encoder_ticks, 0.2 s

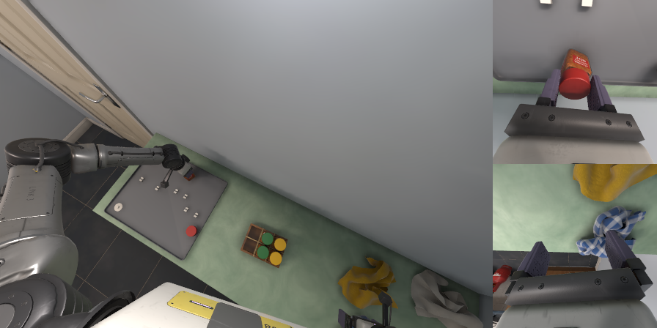R joints -6 91 -82 136 2 -45 88, 52 -398 169, 0 0 -100, 0 -100 0, 94. L joints 59 56 -110 92 64 -47 -150, 408 370 84, 1 0 -100, 35 94 0, 46. Torso joints 581. Base. Head 15 69. Camera 215 15 884, 35 10 -93, 26 -97 0
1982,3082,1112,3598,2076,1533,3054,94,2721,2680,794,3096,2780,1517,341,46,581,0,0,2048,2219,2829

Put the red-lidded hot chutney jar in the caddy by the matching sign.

1981,3084,1110,3599,2074,1533,3056,94,2719,2683,791,3104,2776,1516,340,36,580,0,0,2048,2220,2829
